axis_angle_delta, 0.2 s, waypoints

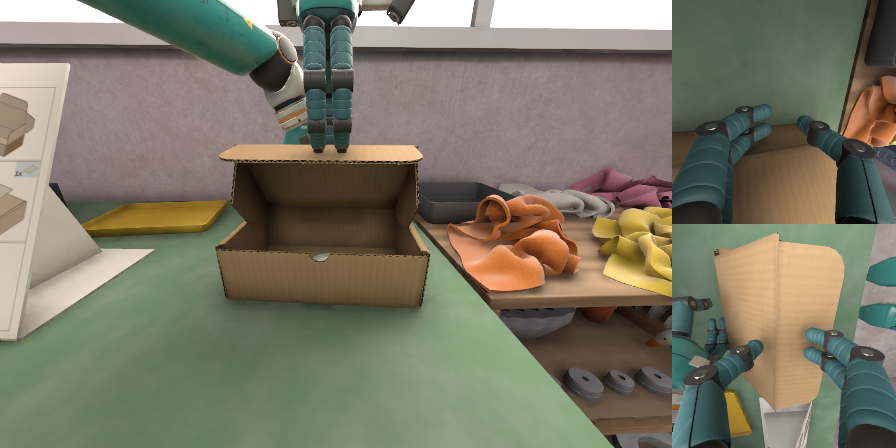R 489 7 1039, -5 -1 -100, -100 -2 5, 45, tips 0 -32 145, 12 31 147, -12 30 146. L 623 -5 916, 8 -40 -91, 1 -92 40, 26, tips 0 22 145, 12 -21 147, -12 -21 146. Base. Head 0 22. Camera 200 0 1051, 93 0 -37, 0 -100 0

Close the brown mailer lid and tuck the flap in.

right position: 0.0 0.0 -0.1; rotation: 0.07 -0.72 -0.69 0.4; gripper: 4.4; thumb: 0.0 -0.1 0.0; index: 0.0 0.0 0.0; middle: 0.0 0.0 0.0
left position: -0.1 -0.1 0.0; rotation: -0.70 0.12 0.70 0.1; thumb: 0.0 0.1 0.0; index: 0.0 -0.1 0.0; middle: 0.0 0.1 0.0
base: 0.0 0.0 0.0
head: 0.1 0.0
